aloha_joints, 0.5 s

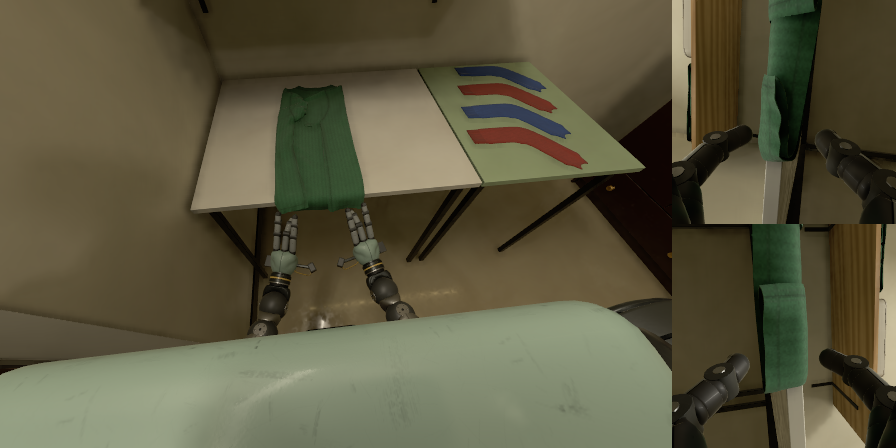R joints -25 2 -12 98 -5 26 -8, 500 -98 718, 95 27 17, -17 0 98, 55, tips 0 -37 145, 23 102 130, 0 36 147, -23 103 129. L joints -23 7 -21 98 6 27 -3, 494 83 718, 95 -26 18, 18 0 -98, 49, tips 0 34 145, 23 -101 130, 0 -33 146, -23 -99 132. Torso joints 622. Base. Head -6 59. Camera 119 -8 1334, 51 -6 -86, -11 -99 0
[-0.408, 0.117, -0.361, 1.709, 0.108, 0.463, -0.055, 0.39, 0.000, 0.034, 0.145, 0.023, -0.101, 0.130, 0.000, -0.033, 0.146, -0.023, -0.099, 0.132, -0.433, 0.032, -0.202, 1.718, -0.093, 0.445, -0.134, 0.44, 0.000, -0.037, 0.145, 0.023, 0.102, 0.130, 0.000, 0.036, 0.147, -0.023, 0.103, 0.129, 0.622, 0.000, 0.000, 0.000, -0.110, 1.026]

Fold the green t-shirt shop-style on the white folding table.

[-0.284, 0.096, -0.351, 1.584, 0.097, 0.534, -0.049, 0.44, 0.000, 0.038, 0.145, 0.023, -0.103, 0.129, 0.000, -0.036, 0.146, -0.023, -0.102, 0.129, -0.307, 0.025, -0.201, 1.594, -0.098, 0.522, -0.136, 0.44, 0.000, -0.037, 0.145, 0.023, 0.103, 0.129, 0.000, 0.035, 0.147, -0.023, 0.103, 0.129, 0.622, 0.000, 0.000, 0.000, -0.110, 1.026]
